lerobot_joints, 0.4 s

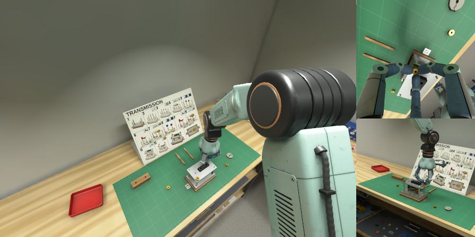R joints -2 28 105 0 38 158, 470 17 90, 0 0 -100, -91 -41 0, 12, tips 0 -14 133, 13 6 133, -12 8 132. Torso joints 269. Base. Camera 57 201 724, 75 -8 -66, -11 -99 0
{"j1.pos": -1.8, "j2.pos": 28.4, "j3.pos": 105.1, "j4.pos": -0.1, "j5.pos": 38.1, "j6.pos": 157.5, "grip.pos": 9, "thumb_x.pos": 0.0, "thumb_y.pos": -13.9, "thumb_z.pos": 132.8, "index_x.pos": 12.8, "index_y.pos": 6.1, "index_z.pos": 132.5, "middle_x.pos": -11.8, "middle_y.pos": 7.7, "middle_z.pos": 132.3, "t1.pos": 269.0, "forward.pos": 0.0, "left.pos": 0.0, "turn_left.pos": 0.0}

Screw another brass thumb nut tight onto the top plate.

{"j1.pos": -1.9, "j2.pos": 28.2, "j3.pos": 105.1, "j4.pos": -0.1, "j5.pos": 38.3, "j6.pos": 103.5, "grip.pos": 14, "thumb_x.pos": 0.0, "thumb_y.pos": -17.6, "thumb_z.pos": 132.8, "index_x.pos": 15.9, "index_y.pos": 8.8, "index_z.pos": 132.6, "middle_x.pos": -15.2, "middle_y.pos": 9.3, "middle_z.pos": 132.4, "t1.pos": 269.1, "forward.pos": 0.1, "left.pos": 0.1, "turn_left.pos": 0.0}
